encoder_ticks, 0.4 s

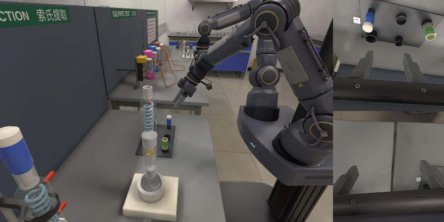R joints 6 -2 -11 109 -21 68 -10, 337 -369 268, 0 0 -100, 0 100 0, 110. L joints -43 50 6 91 -59 48 86, 486 -119 186, 50 1 -86, -1 100 0, 53. Torso joints 460. Camera 548 650 561, -2 -88 -48, -100 1 1
2115,2031,1918,3284,1809,2823,1932,110,1563,2621,2117,3082,1372,2591,3028,53,460

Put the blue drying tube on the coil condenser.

2114,2030,1919,3284,1809,2823,1933,110,1524,2764,2093,2987,1351,2562,3089,53,460
